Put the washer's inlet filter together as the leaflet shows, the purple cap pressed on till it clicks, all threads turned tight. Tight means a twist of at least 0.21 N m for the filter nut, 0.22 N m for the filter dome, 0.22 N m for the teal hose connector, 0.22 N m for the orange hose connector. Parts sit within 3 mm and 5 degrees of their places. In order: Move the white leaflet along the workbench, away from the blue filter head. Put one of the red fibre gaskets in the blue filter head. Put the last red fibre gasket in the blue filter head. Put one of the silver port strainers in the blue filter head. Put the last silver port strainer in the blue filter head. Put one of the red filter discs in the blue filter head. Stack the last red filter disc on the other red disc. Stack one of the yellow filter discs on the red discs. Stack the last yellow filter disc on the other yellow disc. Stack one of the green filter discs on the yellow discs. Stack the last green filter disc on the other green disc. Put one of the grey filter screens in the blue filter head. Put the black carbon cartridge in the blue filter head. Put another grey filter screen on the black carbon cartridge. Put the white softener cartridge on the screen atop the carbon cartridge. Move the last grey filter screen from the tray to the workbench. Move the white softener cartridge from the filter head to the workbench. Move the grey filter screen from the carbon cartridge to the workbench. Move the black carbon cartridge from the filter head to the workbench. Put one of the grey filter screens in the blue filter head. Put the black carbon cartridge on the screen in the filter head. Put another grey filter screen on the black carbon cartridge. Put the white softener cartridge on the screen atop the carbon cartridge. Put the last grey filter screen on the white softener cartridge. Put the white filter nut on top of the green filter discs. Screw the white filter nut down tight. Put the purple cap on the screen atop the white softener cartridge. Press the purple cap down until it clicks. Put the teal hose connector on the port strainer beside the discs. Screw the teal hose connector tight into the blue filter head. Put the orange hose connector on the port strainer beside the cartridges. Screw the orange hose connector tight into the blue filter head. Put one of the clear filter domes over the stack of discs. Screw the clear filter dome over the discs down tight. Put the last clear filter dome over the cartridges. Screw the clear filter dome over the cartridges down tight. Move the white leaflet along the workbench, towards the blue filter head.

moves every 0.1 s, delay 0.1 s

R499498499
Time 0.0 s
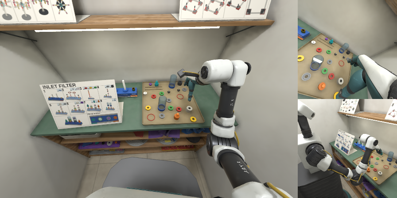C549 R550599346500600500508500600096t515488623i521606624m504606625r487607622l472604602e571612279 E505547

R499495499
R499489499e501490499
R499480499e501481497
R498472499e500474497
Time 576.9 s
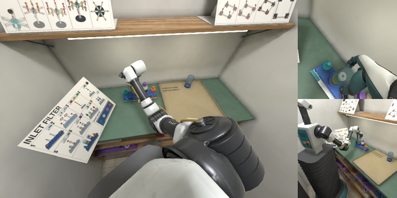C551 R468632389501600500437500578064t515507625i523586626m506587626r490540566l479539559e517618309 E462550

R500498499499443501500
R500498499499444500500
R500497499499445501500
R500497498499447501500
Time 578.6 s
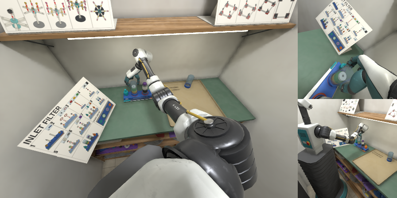C551 R468631389500600500404500470053t515512624i524581625m506580625r490540566l479539559e516599326 E462550

Rt501512498i500495499m500493498r500500497l501500497
Rt501512499i499494500
R500498498500508499500t501513499i499493500m500492499r500500497l501501497
R500498499500527499500r500500497
R500498499500544499500l500500498
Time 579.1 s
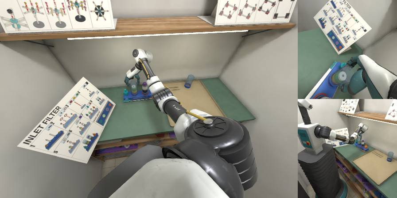C551 R468632389501600500401501484051t515514624i524580626m506579625r490540561l479540555e518602324 E462550

R501498498500554500500r500500497l500500498
R500498498500556500500
R499499498500558500500i499493499r500501497l500501498
R499498498501558500500
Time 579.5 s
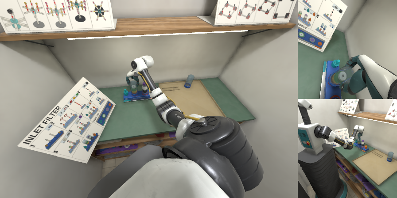C551 R468632389500600499417501556051t515514624i524580626m506579625r490541558l479540553e520616313 E462550

R499498499501557500500
R499498499500557499500t500514498r499501499l500501499
R499498499500557499500
R499498499500558499500
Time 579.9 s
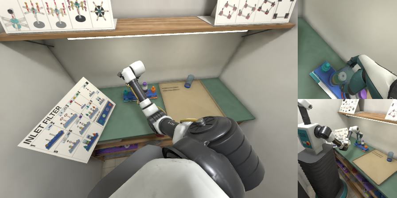C551 R468632389499600499479501598051t514513624i524579625m506578625r490542557l478542552e506619303 E462550

R499498499500558499500r500501499l500500499
R499498499500558499500
R499498499500558499500
R499497499500557499500t503514499i500495500m500494499
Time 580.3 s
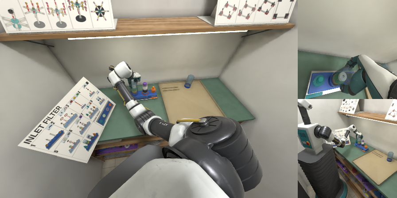C551 R468632389499600500554501584051t513513624i523578625m506578625r490543556l478542551e492612303 E462550

R499497499499554499500
R499497499499549499500t505515499
R499497499499534499500
hold
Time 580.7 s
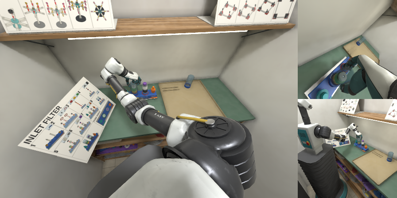C551 R468632389500600500592500539050t513513624i524578626m506578625r490543556l478542551e485601310 E462550

hold
hold
Rt505511499i499496499m500494499
R499497500500498500500t501504500i500498500m500498500
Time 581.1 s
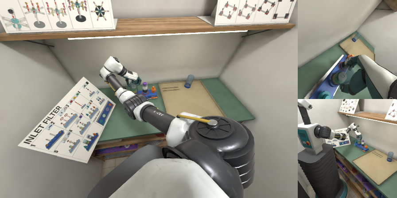C551 R468632389500600500595500532050t513513624i524579626m506578626r490543556l478542551e484596312 E462550

R499498500500495500500t500499500i500501500m500501500
R499498499500490500500t500497500i500503500m500503500
R500499499499475500500t500496500i500505500m500505500
R500499498499459500500t501494500i500507500m501507500r500498503l500499501
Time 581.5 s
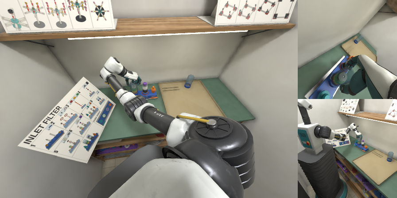C551 R468632389500600500589500546057t513510624i524582626m506582626r490543556l478542551e485600309 E462550

R500499498500448500500t501496500i500505500r500498506l501498505
R500498498500445500500t502499500m501502500r500498506l500499504
R500498498500444500500r500500503l501499506
R500498498500444500500r500500502
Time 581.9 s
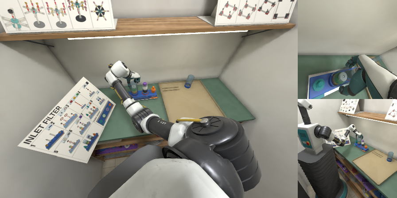C551 R468632389500600499536501593065t515507624i524587626m507587626r490540562l478540556e495615302 E462550

R500498499501444500500r500500502l501499504
R500498499500444501500r500500502l500500502
R500498499500443501500r500500502
R500498498500444501500r500500502
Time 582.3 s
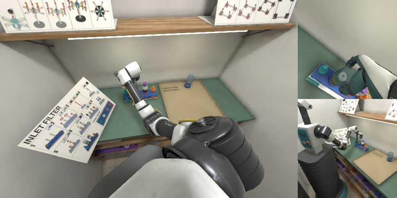C551 R468632389501600500462500592065t515507624i524587626m507586626r490540565l479539559e510620304 E462550

R500498498500444501500
R499497498499444501500
R499497499499444500500
R500498499499444500500
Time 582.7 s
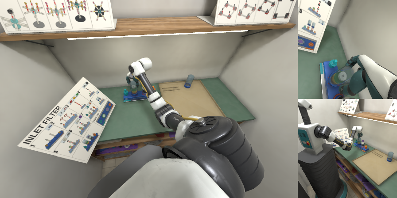C551 R467632389501600500413501549065t515507624i524587626m507586626r490540566l478539560e520616312 E462550

R500498499499444501500
R500497499499447501500
R500496498499463501500
R500496497499482501500
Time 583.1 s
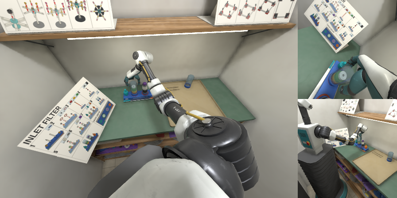C551 R468632389500600500403500474065t515507624i524587626m507586626r490540566l478539560e516600325 E462550

hold
hold
R500498499
hold
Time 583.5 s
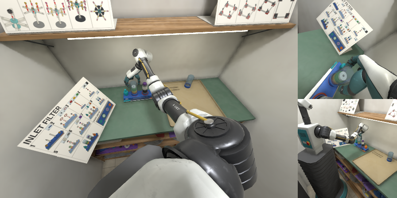C551 R468632389500600500405500470064t515507624i524587626m507586626r490540566l478539560e515599326 E462550

hold
hold
Rt500503500i500497500m500496500
Rt500505500i500496500m500495500
Ri500496500m500495500
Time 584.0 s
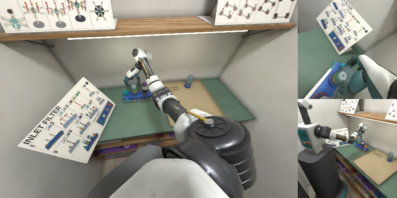C551 R468632389500600500405500470063t515508624i524586626m507585626r490540566l478539560e515599326 E462550

Rt500504500i500495500m500494500
Rt500504500i500495500m500494500
Rt500504500i500495500m500499499
Rt500502500i500499500m500498499
Rt501511499i499495499m500494498r500500498l500500498
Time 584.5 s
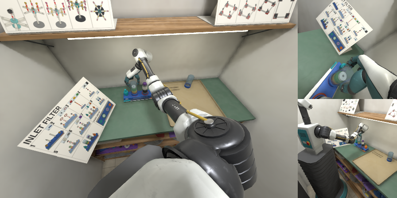C551 R468632389500600500405500470053t515512625i524580626m507580626r490540566l478539560e515599326 E462550

Rt501520497i499491499m499489498r500500497l501500497
Rt501523496i499489499m499487497r500500497
R500498498501502500500t502524496i499487499m500486497r500500497l501501497
R500498499501517500500i499487498m500486497r500500497
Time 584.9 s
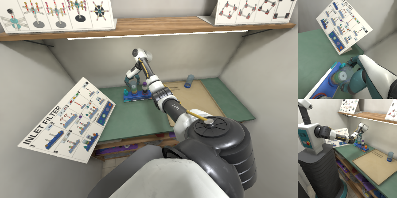C551 R468632389500600500405500470050t515515624i524580626m506579625r490540563l479539557e515599326 E462550

R500498499500537499500r500500497l500500498
R501499498500551500500t501524495r500500497l500500498
R501499498500556500500
R500498498500557500500r500501497l500501498
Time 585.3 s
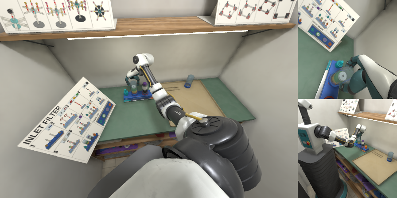C551 R468632389500600500402500520049t515514624i524579625m506578625r490540559l479540554e521608320 E462550

R499498499500557500500
R499498499500557500500
R499498499500558499500m500488497r500501499l500501499
R499498499500558499500
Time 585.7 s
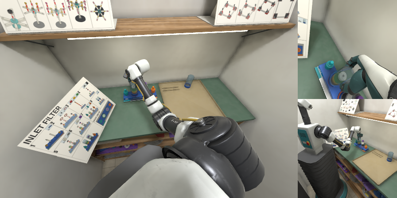C551 R468632389499600499444500583049t515514624i524579625m506578626r490541557l478541552e517619308 E462550

R499498499500558499500
R499498499500557499500i498489499r499501499l500500499
R499498499500557498500
R499498499500557498500
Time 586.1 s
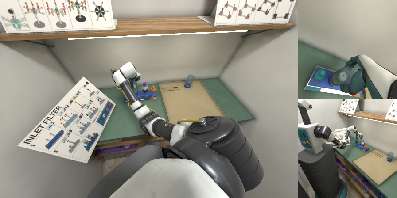C551 R468632389499600500519501598049t514513624i524578625m506577625r490542556l478542551e500618301 E462550

R499498499500558499500
R499498499499556499500t505525495r500501500
R500497499499554499500t509525496
R500497498499543499500t516525496m499487497
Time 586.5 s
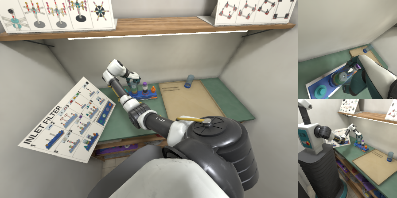C551 R468632389500600500585500552048t503515623i524576625m508578626r490543556l478542551e486603308 E462550

R500496498500525500500t520525496
R499496499500510500500t524525496
hold
Rt524524496i497489498m498489497
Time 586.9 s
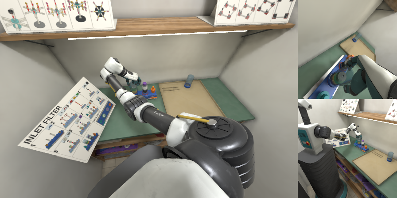C551 R468632389500600500594499533046t504516623i525577626m507576625r490543556l478542551e483597312 E462550

hold
hold
Rt515517498i498492498m500492498
Rt504505500i499497500m501498500
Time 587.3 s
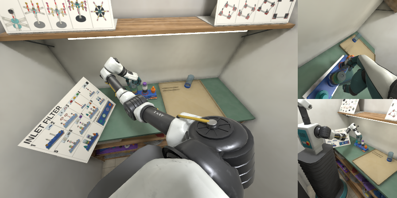C551 R468632389500600500594500533046t506516623i524578625m506575625r490543556l478542551e484597312 E462550

Rt498499500i500501500m501502500
Rt499497500i500503500m501504500
Rt501495500i500505500m500506500
Rt507488501i500511500m500513500r500499502l500499501
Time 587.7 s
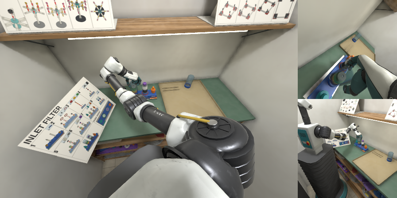C551 R468632389500600501595500532053t504512623i524581626m507580626r490543556l478542551e484596312 E462550

Rt510490501i500508500m500510500r500498506l501498505
Rt508495501i500504500m500505500r500499504l501499504
R500495498r500499506l501499506
R500481498501500500500t502502500r500499505
